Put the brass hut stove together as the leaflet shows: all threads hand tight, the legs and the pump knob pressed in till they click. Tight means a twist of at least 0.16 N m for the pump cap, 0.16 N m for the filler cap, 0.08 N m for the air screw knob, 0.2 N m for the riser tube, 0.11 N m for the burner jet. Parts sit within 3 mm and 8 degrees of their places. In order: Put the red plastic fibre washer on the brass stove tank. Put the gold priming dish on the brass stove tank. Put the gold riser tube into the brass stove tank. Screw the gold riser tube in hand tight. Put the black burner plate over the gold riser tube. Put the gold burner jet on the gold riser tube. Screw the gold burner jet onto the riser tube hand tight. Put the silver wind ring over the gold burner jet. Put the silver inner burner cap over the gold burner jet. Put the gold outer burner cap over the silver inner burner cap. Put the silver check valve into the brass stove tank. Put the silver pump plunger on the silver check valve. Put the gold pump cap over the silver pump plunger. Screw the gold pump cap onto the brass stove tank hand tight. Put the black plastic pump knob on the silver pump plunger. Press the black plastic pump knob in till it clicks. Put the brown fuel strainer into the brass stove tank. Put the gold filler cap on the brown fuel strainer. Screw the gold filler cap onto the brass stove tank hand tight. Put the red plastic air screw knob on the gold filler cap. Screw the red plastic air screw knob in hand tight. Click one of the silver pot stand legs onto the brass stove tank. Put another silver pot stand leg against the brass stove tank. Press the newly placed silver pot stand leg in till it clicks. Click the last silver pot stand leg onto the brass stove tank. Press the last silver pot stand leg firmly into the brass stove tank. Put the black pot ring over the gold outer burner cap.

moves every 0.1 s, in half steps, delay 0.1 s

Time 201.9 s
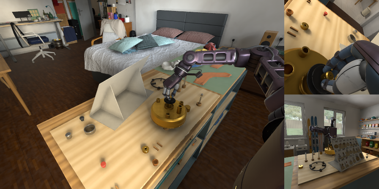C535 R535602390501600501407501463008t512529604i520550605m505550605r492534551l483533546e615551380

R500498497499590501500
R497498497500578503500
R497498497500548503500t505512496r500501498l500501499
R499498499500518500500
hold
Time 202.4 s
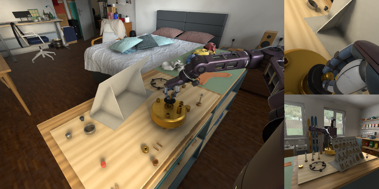C535 R535602390499600500403499526007t510529604i520548605m505550605r492534548l482533544e623550376

hold
Rt505510497i499496499m500494498r500501499l500501500
Rt502503499i499499499m500498499r500501500l500501500
Rt500499500i500501500m500501500r500499500l500499500
Rt500497500i500503500m500503500r500499500l500499500
Rt500495500i500505500m500505500
Rt502494500i500507500m500506500r500500503l500500502
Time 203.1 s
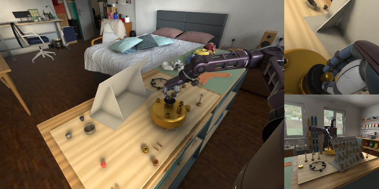C535 R535602390500600500404500527012t510527604i521551605m505552605r492534548l482534543e623549376

Rt502496500l500500503
Rt502498500i500503500m500502500r500500506l500501504
R500500497500496500500l501499504
R500500497500478500500
R499498499500462500500r500500502l501499502
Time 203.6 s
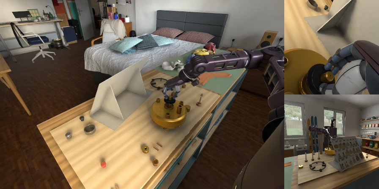C535 R535602390500600500403500524022t512522604i520557605m505557605r492534554l482533548e623549376

R499498499500470500500
Rl500500501
hold
hold
Rt501504501i499496501m500495500
hold
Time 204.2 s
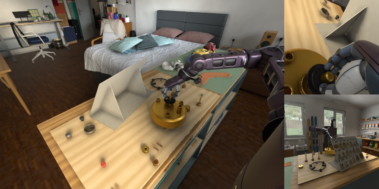C535 R535602390500600500400500507022t512522604i520557605m505557605r492534555l482533550e622550377

Rt501505500i500495500m500494500
Rt500506500i500493500m500494500
Rt500502499i500498499m500499499
Rt501509497i499496498m500496497r500500499l500500499
Rt502517493i499493497m500492496r500500497l500500498
